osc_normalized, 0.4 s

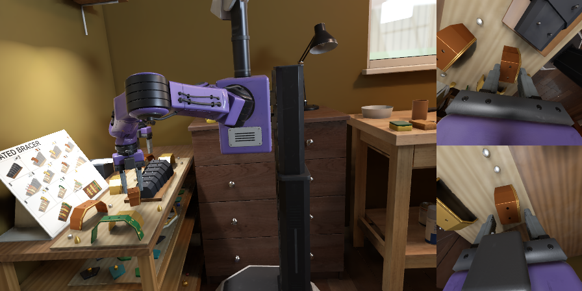R 597 -312 83, 0 0 -100, 97 -22 0, 64. L 427 223 91, 0 0 -100, -87 -49 0, 39. Base. Camera -12 1118 444, 15 -96 -24, -99 -13 -8

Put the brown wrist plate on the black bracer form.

[0.000, 0.000, 0.000, 0.000, 0.000, 0.000, -0.36, 0.004, -0.126, 0.195, 0.005, 0.005, -0.679, 0.20, 0.000, 0.000, 0.000]
